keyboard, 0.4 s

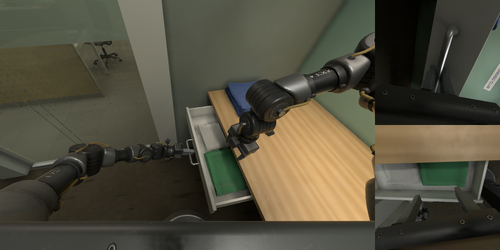R 196 510 277, -2 99 12, 37 12 -92, 75. L 24 734 378, 91 37 17, 36 -93 7, 12. Base. Head 0 52. Camera 1493, 0 78 62, 100 0 0

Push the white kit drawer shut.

R> d25 r18 w12 i1 q4 l1 z8 L> d31 w6 x12
